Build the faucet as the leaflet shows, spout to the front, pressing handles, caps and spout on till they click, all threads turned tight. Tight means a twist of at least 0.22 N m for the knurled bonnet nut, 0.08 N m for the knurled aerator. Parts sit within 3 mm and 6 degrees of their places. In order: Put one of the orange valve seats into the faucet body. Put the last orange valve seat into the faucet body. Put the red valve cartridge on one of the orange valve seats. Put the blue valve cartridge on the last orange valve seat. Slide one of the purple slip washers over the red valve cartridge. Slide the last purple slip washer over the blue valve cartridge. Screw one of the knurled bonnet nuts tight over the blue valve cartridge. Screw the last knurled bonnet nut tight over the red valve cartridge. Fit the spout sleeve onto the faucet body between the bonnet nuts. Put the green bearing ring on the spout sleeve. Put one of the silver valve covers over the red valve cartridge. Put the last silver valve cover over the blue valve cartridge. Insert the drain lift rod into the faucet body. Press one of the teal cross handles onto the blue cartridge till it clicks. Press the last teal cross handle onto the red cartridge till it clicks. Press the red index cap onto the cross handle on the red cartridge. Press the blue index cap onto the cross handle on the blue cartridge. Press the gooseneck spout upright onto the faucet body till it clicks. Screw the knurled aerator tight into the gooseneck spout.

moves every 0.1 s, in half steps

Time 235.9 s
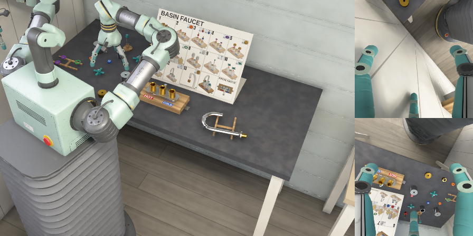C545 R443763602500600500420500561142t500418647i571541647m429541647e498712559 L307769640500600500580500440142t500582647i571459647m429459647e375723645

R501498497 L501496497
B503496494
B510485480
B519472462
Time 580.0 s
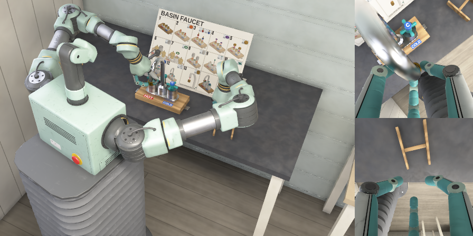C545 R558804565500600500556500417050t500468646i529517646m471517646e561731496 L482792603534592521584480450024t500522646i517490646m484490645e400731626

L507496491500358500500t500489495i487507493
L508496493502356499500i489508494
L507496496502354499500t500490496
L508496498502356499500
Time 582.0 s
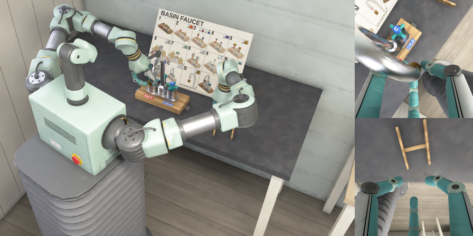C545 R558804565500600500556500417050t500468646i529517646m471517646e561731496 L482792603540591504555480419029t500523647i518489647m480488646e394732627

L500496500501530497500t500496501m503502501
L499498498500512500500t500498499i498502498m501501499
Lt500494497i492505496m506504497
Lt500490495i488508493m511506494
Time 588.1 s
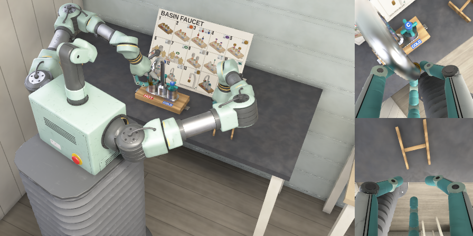C545 R558804565500600500556500417050t500468646i529517646m471517646e561731496 L482792602534592522585480452023t500521646i517490646m485491645e400730626

L508496493502358499500m511507494
L509496495502356499500t500489495i488508493
L507496496502354499500
L506496499502354499500i489509494
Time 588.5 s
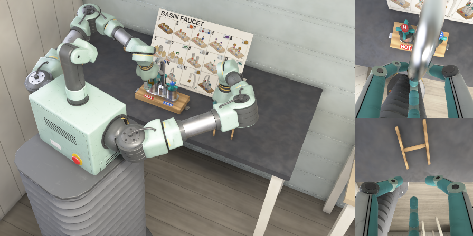C545 R559804565500600500556500417050t500468646i529517646m471517646e561731496 L483792602506592540593480532022t500520646i516489645m484491645e421726620

L507496500502354499500
L506496503502366499500t500493497i493507496m508505496
L502496503502404499500t500498499i498502499m502501499
L498496501502456499500t500501500i500499500m499500500
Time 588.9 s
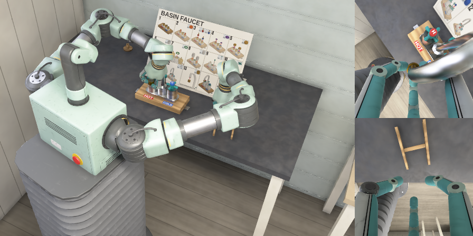C545 R559804565500600500556500417050t500468646i529517646m471517646e561731496 L484792602478591535549480585024t500520646i517489646m484490645e434728614

L493496500500530500500t500503500i501499500m498500500e488502507
L489496497500590500500t500503500i502499500m497499500
L487496498500628500500
L486498499500642500500
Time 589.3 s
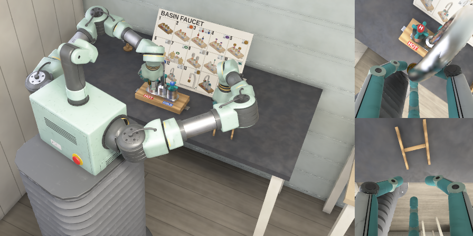C545 R559804565500600500556500417050t500468646i529517646m471517646e561731496 L483792602497591541584480551030t500524646i519487646m481489645e429726616

L487498501500644500500
L488498503500644500500
L490498503500642500500t500501500i501500500m499499500
L490498503500640500500
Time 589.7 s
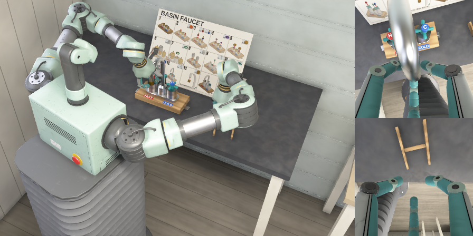C545 R558804565500600500556500417050t500468646i529517646m471517646e561731496 L483792602528592529594480471031t500524646i519487646m480488645e411727623

L491498505499634498500i502500500
L492496507499628498500t500500501i500501501m499500501
L497496506501598497500t500497501i497503501m502501501
L500496504501560497500t500496501
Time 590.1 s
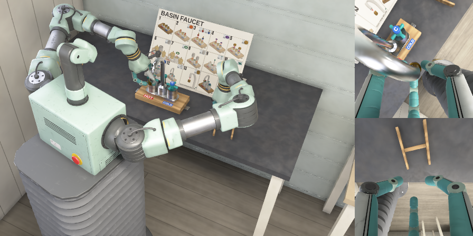C545 R558804565500600500556500417050t500468646i529517646m471517646e561731496 L482792603540591504554480418030t500523647i519489647m480488646e394731627

L500496500501528497500t500495500i496503500m503502500
L499496498500510500500t500498499i498501499m501501500
Lt500494497i493505496m506504497
Lt500490495i487508493m511507494
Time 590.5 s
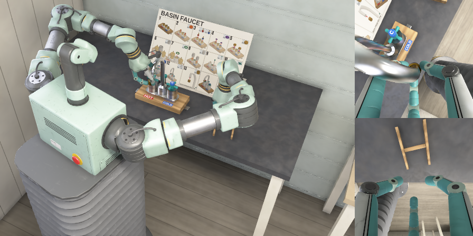C545 R559804565500600500556500417050t500468646i529517646m471517646e561731496 L482792603541591501547480414024t500521646i516490646m483490645e392732627

Lt500488495i485510492m513508493
Lt500489495i486509492m512507494
L498496497500488500500t500487494i485511491m513507493
L499498494500454500500t500486494i484512490m514508493
L499498491500416500500
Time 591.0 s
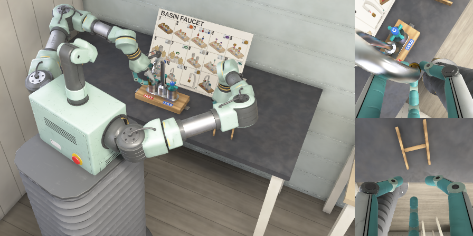C545 R558804565500600500556500417050t500468646i529517646m471517646e561731496 L482792603540592506559480422022t500520646i516490646m484491645e394732627

L501498490500386500500i483512490
L504498491502368499500t500484492i480513488m516509491
L505498493502360499500t500482491i478514485m518510489
L508496493502356499500t500480489i476516483m521512487
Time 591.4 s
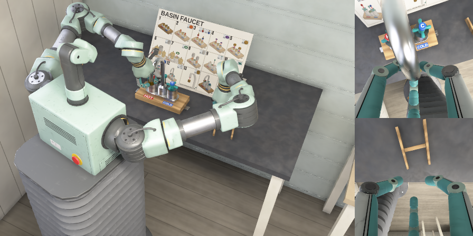C545 R558804565500600500556500417050t500468646i529517646m471517646e561731496 L482792602524592532597480484022t500520646i516490646m485491645e409727624

L507496496501354497500t500481490i478515484m519511488
L508496498501354497500
L507498500502354499500t500481490i477517483m521512487
L505498501500358500500t500484492i480515486m518511489
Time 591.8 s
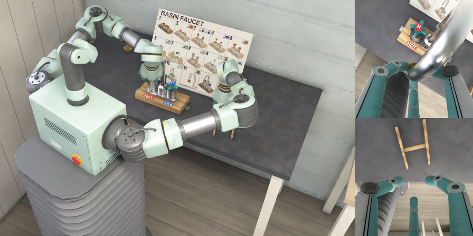C545 R559804565500600500556500417050t500468646i529517646m471517646e561731496 L483792602491591540575480563021t500520646i516490646m485491645e428726617

L504496502500392500500t500493497i491507495m508505496e553520476
L501496502500436500500t500501500i500499500m499500500
L496496500502510499500t500502500i501499500m498500500
L490498499502574499500t500503500i501498499m496500500
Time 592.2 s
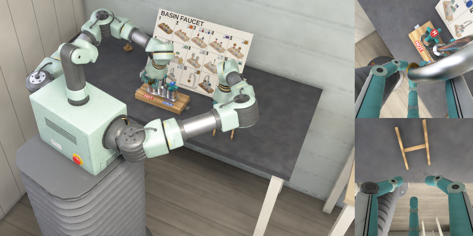C545 R559804565500600500556500417050t500468646i529517646m471517646e561731496 L484792602481591536554480581026t500522646i518489647m484489645e434728614

L487498498502620499500t500503500
L486498499500638500500t500501500m498500500
L487498501500642500500e404506545
L487498501500644500500
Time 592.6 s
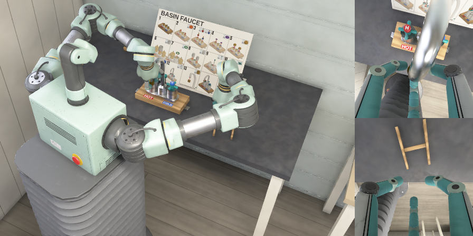C545 R558804565500600500556500417050t500468646i529517646m471517646e561731496 L483792602512591539596480518029t500523646i519488645m481489645e422726619

L489498502500644500500
L490498503500642500500
L491496505500636500500t500501500i502499500m499499500
L492496507500630500500t500502501i503499501m498499501e402520518
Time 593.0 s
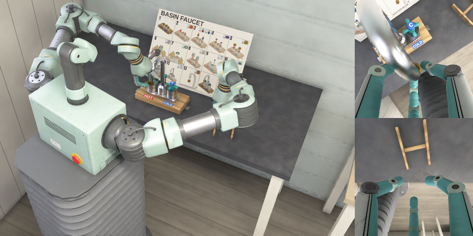C545 R558804565500600500556500417050t500468646i529517646m471517646e561731496 L482792603536592517578480441030t500524646i520488646m480488645e402729626

L497496506501608497500t500497501i498502501m501501502e427512510
L499496505501572497500i498502501
L500496500501524497500t500495500i497502500m503502500
L500498496500472500500t500499500
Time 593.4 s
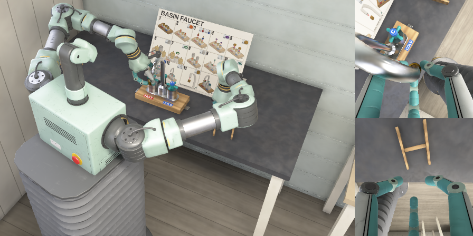C545 R558804565500600500556500417050t500468646i529517646m471517646e561731496 L482792603541591503551480417027t500522647i518489646m481489647e393731627

L499498494500436500500t500493497i493504497m507504497
L500498493500418500500t500486493i484510491m517509491
L500496493500412500500t500479489i475514484m524514485
L501496495500410500500t500479489i474513483m522515485
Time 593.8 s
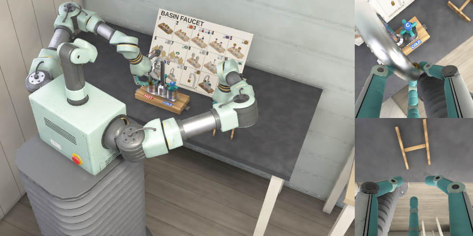C545 R558804565500600500556500417050t500468646i529517646m471517646e561731496 L482792602535592520583480448022t500519646i518492646m487489645e400728626

L501496495502408499500t500480490i473512483m520516486
L502494496501408497500m518517487
L502494496501418497500
L502494499501436497500m515518488
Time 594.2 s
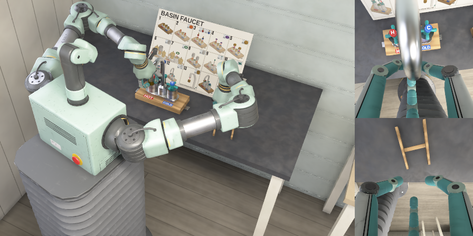C545 R559804565500600500556500417050t500468646i529517646m471517646e561731496 L483792602521591535598480495021t500519646i518492646m489487644e413726623

L495498499500520500500
Li473510483m514521487
Li472509483m513523487
hold
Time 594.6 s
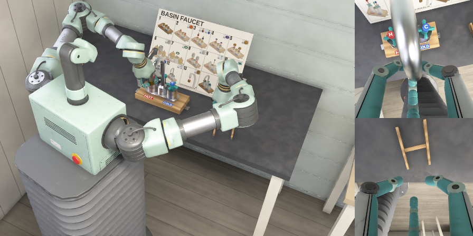C545 R558804565500600500556500417050t500468646i529517646m471517646e561731496 L482792602525591532596480482021t500521647i516492645m486489645e411726623

Li475510484m516520487
Lt500487494i485507492m511510493
Lt500498499i498501499m502502499
Lt500501500i501500500m499500500
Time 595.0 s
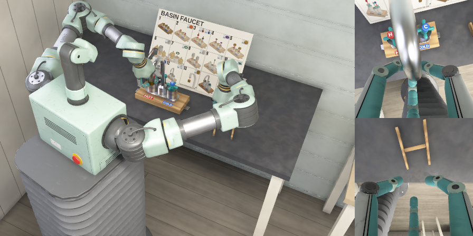C545 R558804565500600500556500417050t500468646i529517646m471517646e561731496 L482792602525592532596480482023t500522647i517491646m486488645e411726623

Lt500502500i502499500m498500500
Lt500503500i502498500m497499500
Lt500506500i505497500m494498501
Lt500506500i507495500m492497501
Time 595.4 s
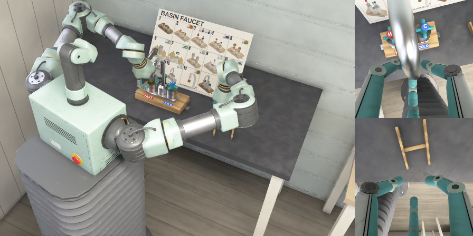C545 R559804565500600500556500417050t500468646i529517646m471517646e561731496 L482792602525591532596480482033t500527647i521489646m482487645e411726623

Lm492498501
Li503497500
hold
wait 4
L499498498500496500500t500499499
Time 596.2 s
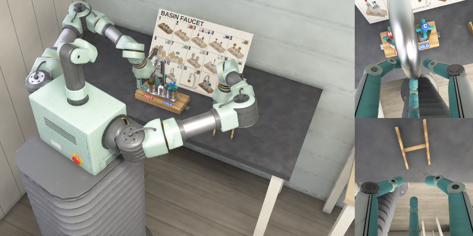C545 R559804565500600500556500417050t500468646i529517646m471517646e561731496 L482792602525591532596480482042t500529647i525485646m475485646e411726623

L501496497502498499500t500493498i493504498m507504498
L500496500502526499500t500497500i498502500m502501500
L497496502500560500500t500495499i493504498m506504498
L493496504500586500500t500488495i485509493m515509493
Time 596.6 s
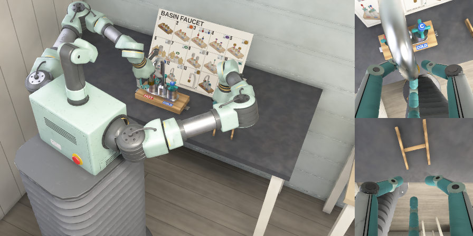C545 R559804565500600500556500417050t500468646i529517646m471517646e561731496 L483792602529591529593480470034t500525646i522488646m479487645e408726624

L491498505500596500500t500498500i498501500m502501500
L493498504500600500500t500505502i504498502m494497503
L496496505500594500500t500502501i501501501m498497502
L498496504499570498500t500491497i488508495m511506496
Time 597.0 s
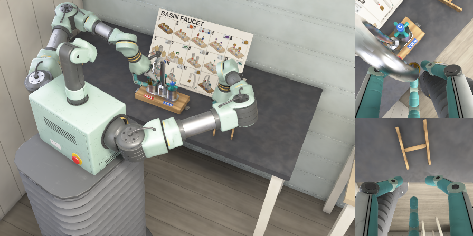C545 R558804565500600500556500417050t500468646i529517646m471517646e561731496 L482792602539592508562480424032t500524646i521488646m480488646e396730627

Lt500487495i484509493m516509493
L498498497500490500500t500485493i480512488m519511489
L500498493502450499500t500489495i485511491m514507493
L501496490502422499500i486510492m512506494
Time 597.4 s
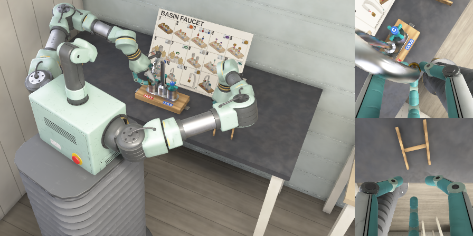C545 R558804565500600500556500417050t500468646i529517646m471517646e561731496 L482792603540592506559480422022t500520645i517490645m486491644e395730627

L502496492502412499500
L503496494502410499500t500488494i481510489m512511492
L504496495502412499500t500486493i476510486m512513491
L497498499500524500500t500485493i474508485m512516490
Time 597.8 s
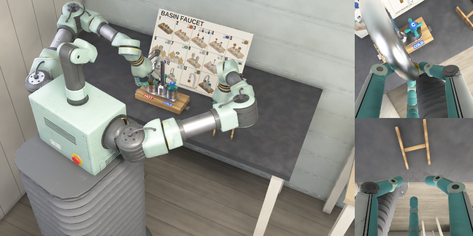C545 R559804565500600500556500417050t500468646i529517646m471517646e561731496 L483792602531592525590481460022t500519644i520494645m489487643e406727625

Li474506485m511518490
Lt500487494i473505485m510520491
Li475507486
Lt500485492m513516490
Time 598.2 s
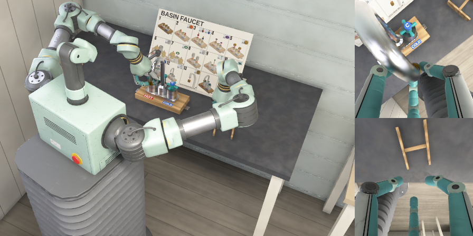C545 R558804566500600500556500417050t500468646i529517646m471517646e561731496 L482792603536592518578480441021t500520645i517491645m486491643e401728626

Lt500491496i487504494m508508496
Lt500499500i499501500m501500500
Lt500501500i502500500m500499500
Lt500503500i502499500m498499500
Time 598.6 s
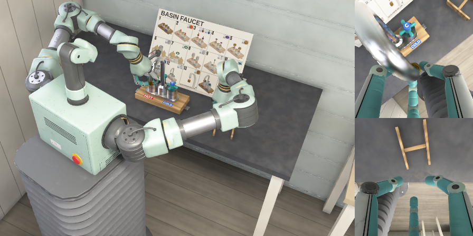C545 R558804565500600500556500417050t500468646i529517646m471517646e561731496 L482792602536592518578481441025t500521646i519491646m485488644e400728626

Lt500504500i502499499m497499500
Lt500505500i503498500m494498501
Lt500505501i504496501m493498502
Lt500504501i504496501m493498502
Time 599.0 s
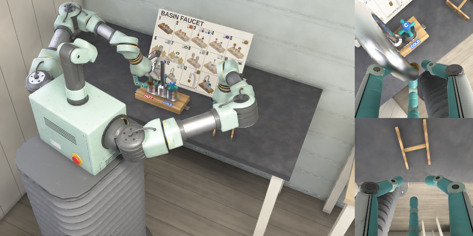C545 R558804565500600500556500417050t500468646i529517646m471517646e561731496 L482792602536592517578480441034t500526646i523488646m480487645e400729626

Lt500503501
Lm497499501
Lm498499501
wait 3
L474500487t500508500i506496500m493497500
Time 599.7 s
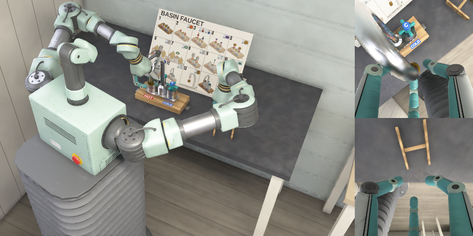C545 R558804565500600500556500417050t500468646i529517646m471517646e561731496 L482792602536592517578480441043t500529647i526485646m475485647e400729626

L448502475t500509500i507496500m492496500
L423502464i506496500
L412500464
L400488484
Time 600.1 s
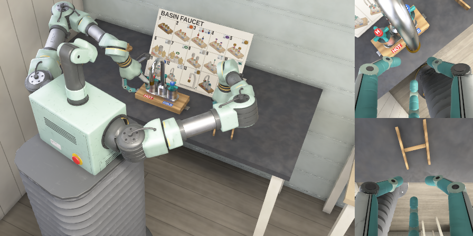C545 R558804565500600500556500417050t500468646i529517646m471517646e561731496 L470793597536591518578480441059t500538647i532481647m467481647e393729627

L397478510
L407472524
L426476525
L455484515
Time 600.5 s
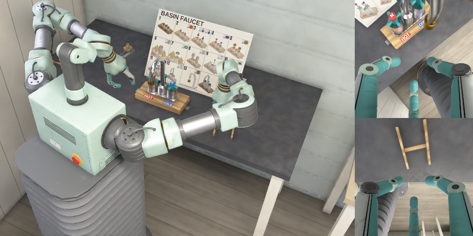C545 R558804565500600500556500417050t500468646i529517646m471517646e561731496 L455789600537591517578480441060t500538647i532481647m467481647e375728626

hold
hold
hold
hold
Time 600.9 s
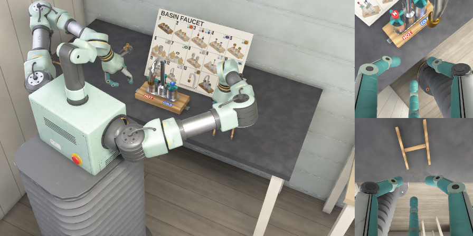C545 R558804565500600500556500417050t500468646i529517646m471517646e561731496 L454789601536592517578480441060t500538647i532481647m467481647e372728625

hold
hold
hold
L499498498
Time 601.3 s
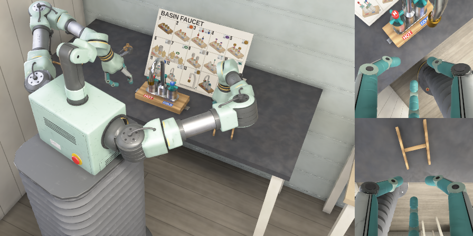C545 R558804565500600500556500417050t500468646i529517646m471517646e561731496 L454789601536592517578480441060t500538647i532481647m467481647e372728625

hold
hold
hold
hold
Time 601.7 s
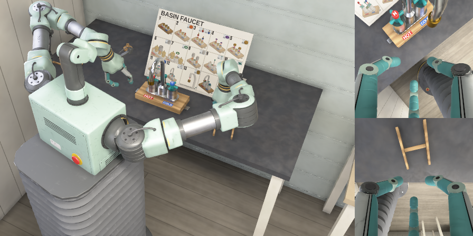C545 R558804565500600500556500417050t500468646i529517646m471517646e561731496 L454789601536592517578480441060t500538647i532481647m467481647e372728625

done
